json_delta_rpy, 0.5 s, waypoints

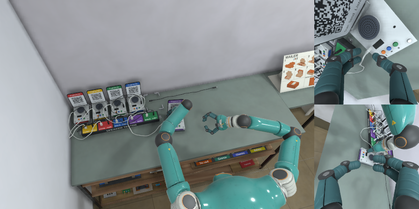R 497 -26 249, 45 71 -55, 76 1 65, 25, tips 0 -21 130, 12 21 130, -12 21 131. L 668 121 94, 25 29 -93, -81 -46 -36, 25, tips 0 22 146, 12 -20 146, -12 -20 147. Base. Camera -123 391 1388, 58 -12 -80, -22 -98 -1

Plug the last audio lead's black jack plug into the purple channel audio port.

{"right": {"position": {"x": 0.0, "y": -0.2, "z": 10.2}, "thumb": {"thumb_x": 0.0, "thumb_y": 0.2, "thumb_z": 0.2}, "index": {"index_x": 0.0, "index_y": -0.1, "index_z": 0.1}, "middle": {"middle_x": 0.0, "middle_y": 0.1, "middle_z": -0.1}}, "left": {"position": {"x": 6.5, "y": -28.4, "z": 61.1}, "rotation": {"roll": -1.6, "pitch": -0.1, "yaw": 1.0}, "grip": 0.19, "thumb": {"thumb_x": 0.0, "thumb_y": -1.0, "thumb_z": -0.1}, "index": {"index_x": 0.0, "index_y": 0.1, "index_z": 0.1}, "middle": {"middle_x": 0.0, "middle_y": -0.1, "middle_z": 0.1}}}
